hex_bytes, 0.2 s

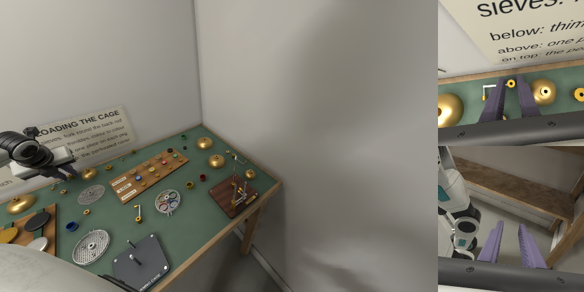R 212 659 19, -78 46 44, 49 0 87, 30. L -590 476 399, -30 88 38, 78 0 63, 23. Base. Camera 1362, 0 64 77, 100 0 0

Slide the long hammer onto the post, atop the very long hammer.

800800800800800800C437FA7F9808800800800FFF800800800
